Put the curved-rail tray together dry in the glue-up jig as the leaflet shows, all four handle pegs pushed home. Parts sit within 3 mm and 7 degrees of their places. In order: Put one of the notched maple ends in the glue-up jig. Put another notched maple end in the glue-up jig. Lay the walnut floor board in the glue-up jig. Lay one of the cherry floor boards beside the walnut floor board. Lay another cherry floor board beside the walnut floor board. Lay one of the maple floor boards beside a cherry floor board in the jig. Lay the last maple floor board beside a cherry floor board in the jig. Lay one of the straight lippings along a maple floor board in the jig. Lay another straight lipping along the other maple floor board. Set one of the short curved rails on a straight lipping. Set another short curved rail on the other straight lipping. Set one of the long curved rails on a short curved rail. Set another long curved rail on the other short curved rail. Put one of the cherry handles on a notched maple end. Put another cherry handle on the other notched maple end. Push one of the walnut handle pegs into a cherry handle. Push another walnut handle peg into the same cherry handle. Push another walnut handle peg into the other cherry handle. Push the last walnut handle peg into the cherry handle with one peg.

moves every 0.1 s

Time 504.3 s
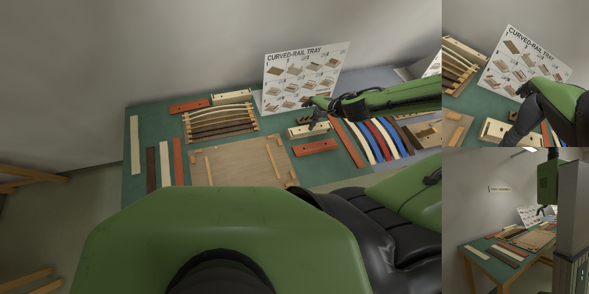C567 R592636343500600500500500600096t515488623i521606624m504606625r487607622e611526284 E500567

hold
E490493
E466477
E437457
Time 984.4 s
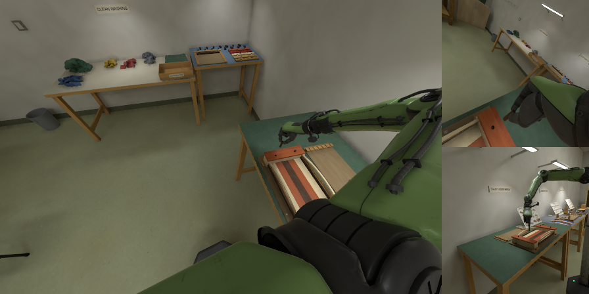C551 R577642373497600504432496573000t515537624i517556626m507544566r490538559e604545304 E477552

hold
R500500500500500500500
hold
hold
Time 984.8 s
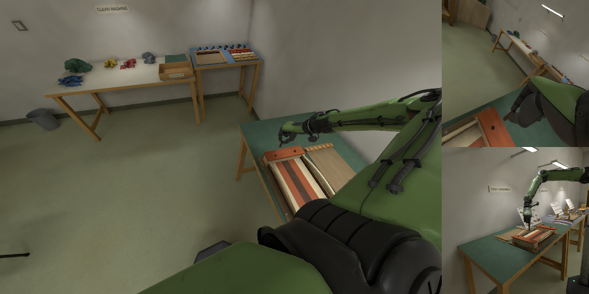C551 R577642373497600503432495573000t515537624i517556626m507544566r490538559e603545304 E477552

hold
R500505500e500505500
R500513500e500513500
R500520500e500520500
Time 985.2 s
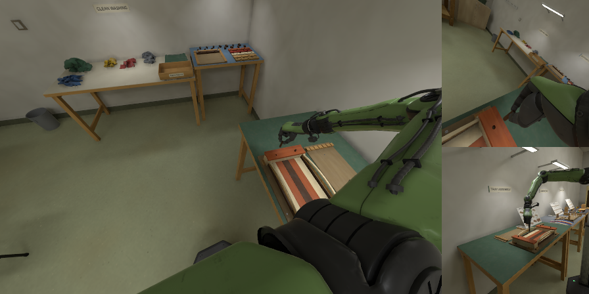C551 R577642373497600503432496573000t515537624i517556626m507544566r490538559e604545304 E477551

R500525501e500522500
R500528501e500523500
R499527501e500523500
R499524501e500522500
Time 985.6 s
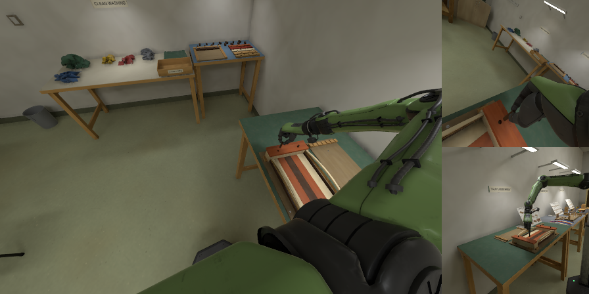C551 R577643372498600503432496573000t515537624i517556626m507544566r490538559e604545304 E477552

R500519502e500521500
R500511502e500514500
hold
hold
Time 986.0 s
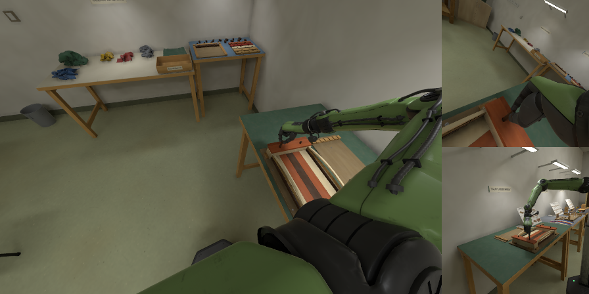C551 R577642373497600503432496573000t515537624i517556626m507544566r490538559e603545304 E477552

hold
hold
hold
R500502500
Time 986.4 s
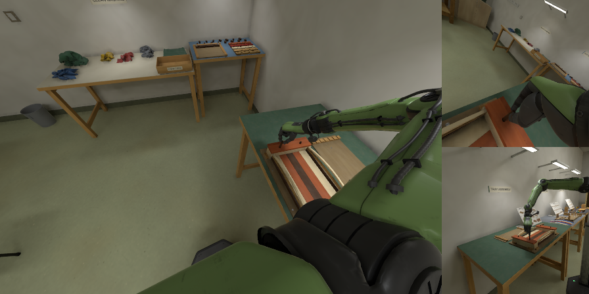C551 R577642373497600503432495573000t515537624i517556626m507544566r490538559e603545304 E477552

R500505500e500505500
R500506500e500506500
hold
hold
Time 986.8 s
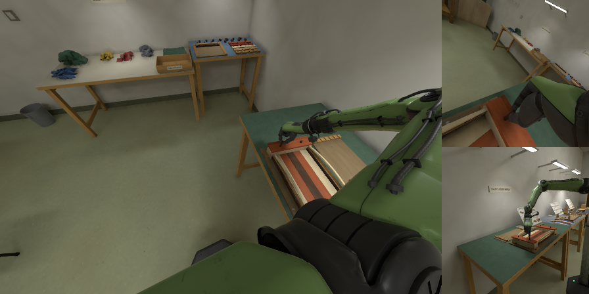C551 R577642373497600503432496573000t515537624i517556626m507544566r490538559e603545304 E477552

hold
hold
R499503499
R500509500e500509500
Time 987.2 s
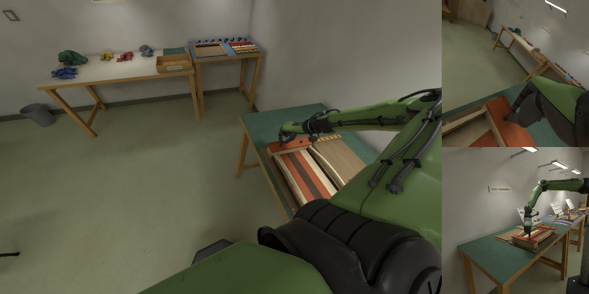C551 R577642373497600503432496573000t515537624i517556626m507544566r490538559e604545304 E477551

R500516500e500516500
R500518500e500518500
R500514500e500514500
R499506500e499507501
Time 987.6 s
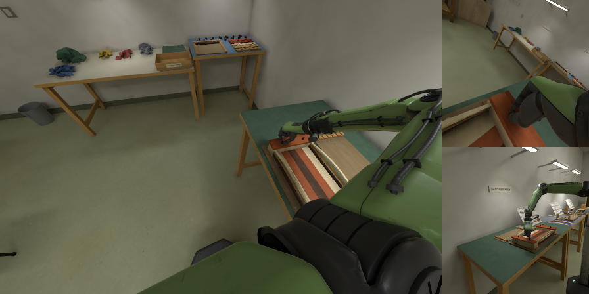C551 R577642373497600503432495573000t515537624i517556626m507544566r490538559e603545304 E477552

hold
R500502500t502509497
hold
Rt502510497
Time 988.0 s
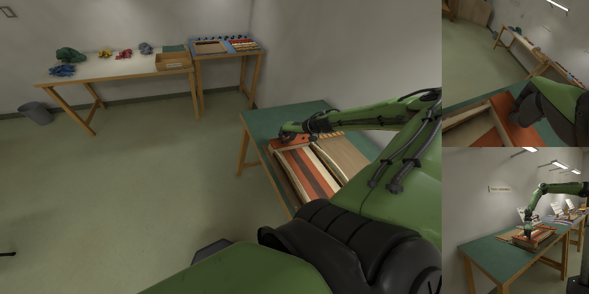C551 R577642373497600503432496573000t515536624i517556625m507544566r490538559e603545304 E477552

Rt501507498i501490496
Rt500502499i500497499
Rt500499500i500501500
Rt500498500i500502500
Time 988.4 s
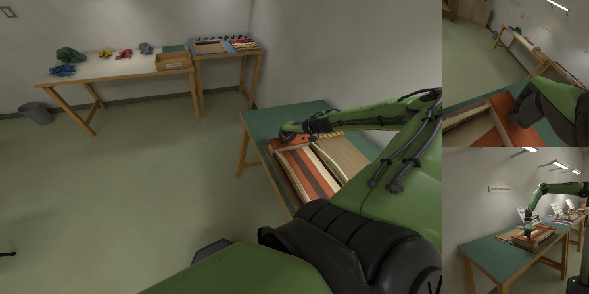C551 R577642373497600503432496573000t514536624i517557626m507544566r490538559e603545304 E477552

Rt500496500i500503500
Rt500495500i500504500
Rt500493501i499505500m500500502r500501504
Rm500501504
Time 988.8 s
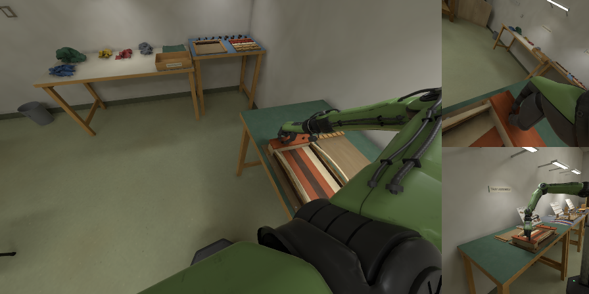C551 R577642373497600503432496573004t515534623i517561625m507544566r490538560e603545304 E477552

Rt500493501m500500504r500501504
Rt500493501i499501500m500501503r500502504
Ri499500500m500500502
Rt500494501m500500502
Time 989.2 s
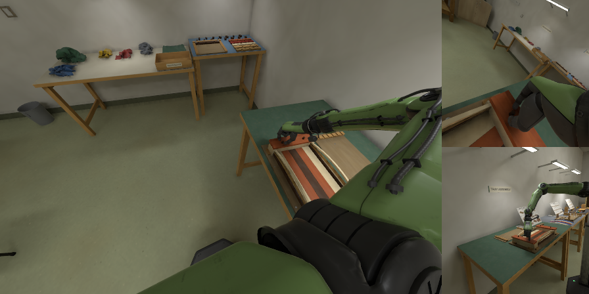C551 R577642373497600503432496573008t515531624i515563626m507545571r490540565e603545304 E477552

hold
R500501499t501494502m500500502
R500497499e500497499
R500490499e501490499
R501482499t499500500m499499501e501483499
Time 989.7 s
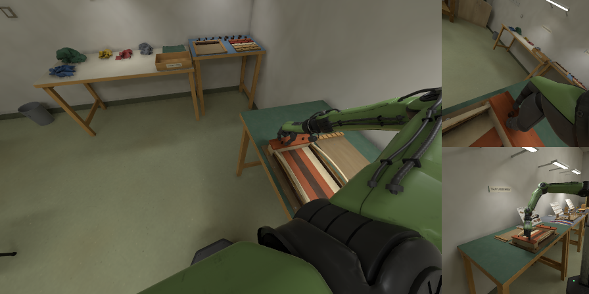C551 R577642373497600503432496573013t516526625i515563626m507544573r490540566e603545304 E477552

R500475499t499504499e500478500
R499471499e499476501
R499472499t500503499e499477501
R500474499e500477500
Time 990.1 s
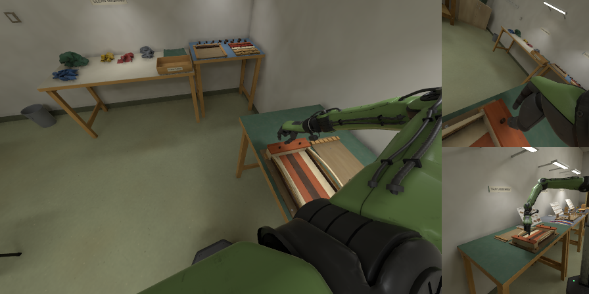C551 R577641373496600503431495572009t515529624i515563626m506543574r490540566e603545304 E477552

R501476498e500478500
R500476498e500478500
R500476497e500478500
R500476498e500478500
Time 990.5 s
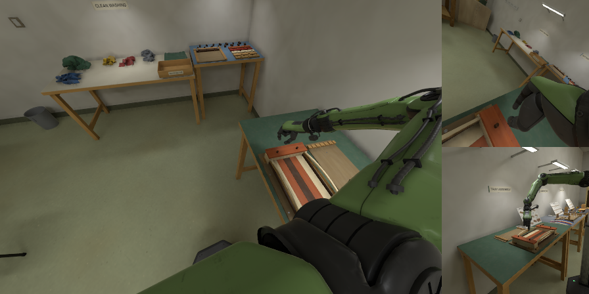C551 R577641373496600503431495572008t515530624i515563625m506543574r490540566e603545304 E477552

R500478498e500478500
R500484498e500481500
R500491498e500489500
hold
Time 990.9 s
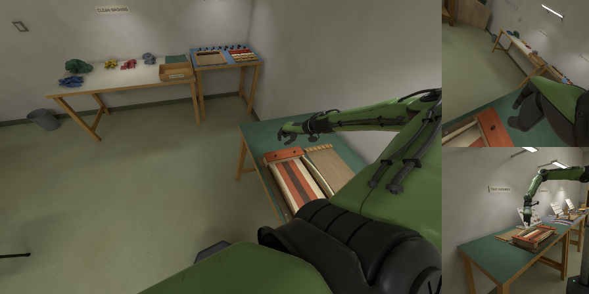C551 R577642373497600503432496573008t515530624i515563626m506543574r490540566e604545304 E477551

hold
Rt500498500i500502500
Rt500490500i500511500
Rt500482500i500519500
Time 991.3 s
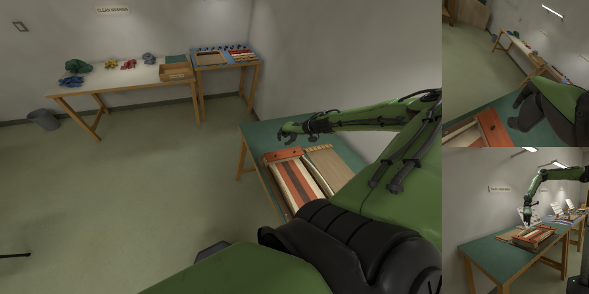C551 R577642373497600503432496573013t515527624i515566626m506543574r490540566e603545304 E477552

Rt500482500i499518500
Rt500489500
Ri500504500
hold
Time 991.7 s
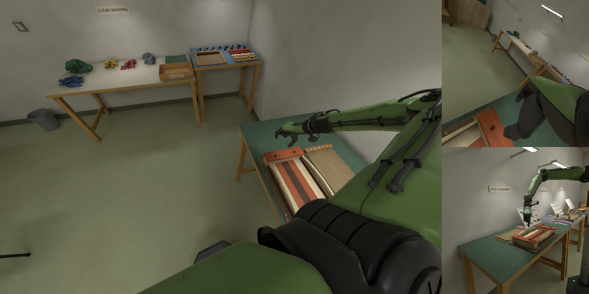C551 R577642373497600503432496573039t515510624i515584626m506543574r490540566e603545304 E477552

hold
hold
hold
hold
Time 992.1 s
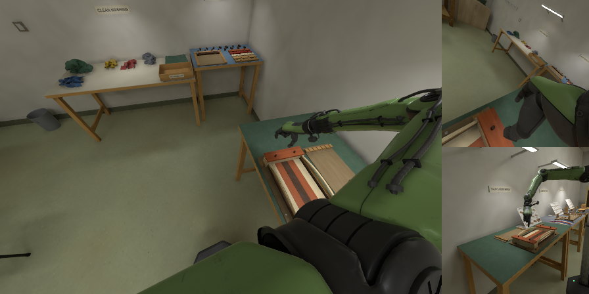C551 R577642373497600503432496573039t515509624i515584626m506543574r490540566e604545304 E477552

hold
hold
hold
hold
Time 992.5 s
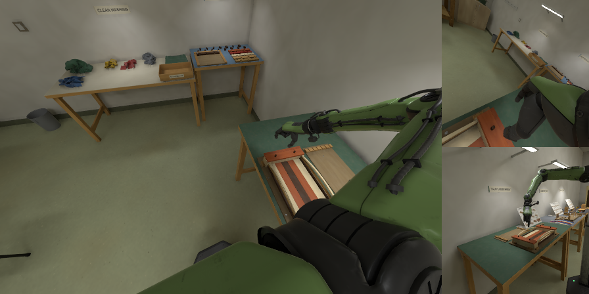C551 R577642373497600503432496573039t515509624i515584626m506543574r490540566e603545304 E477552

done
